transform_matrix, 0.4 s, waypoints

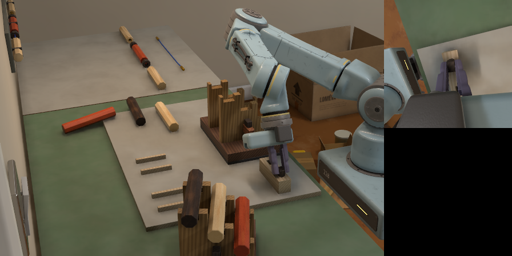R 398 131 61, 2 44 -90, 100 -3 0, 13. Camera 906 1202 751, -24 -86 -45, -96 29 -4
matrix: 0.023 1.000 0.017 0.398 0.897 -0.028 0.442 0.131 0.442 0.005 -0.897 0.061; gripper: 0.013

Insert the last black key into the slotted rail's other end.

matrix: 0.024 1.000 0.014 0.397 0.897 -0.028 0.441 0.123 0.441 0.002 -0.897 0.093; gripper: 0.000
